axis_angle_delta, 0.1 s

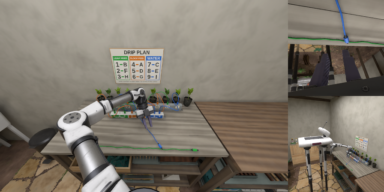R 665 -28 920, -49 -28 -83, 44 -90 4, 25. Base. Head 0 34. Camera 258 0 1435, 82 0 -57, 0 -100 0

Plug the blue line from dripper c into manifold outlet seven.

position: -2.5 -3.7 -3.0; rotation: -0.25 0.94 0.25 10.1
base: 0.0 0.0 0.0
head: 0.1 0.1
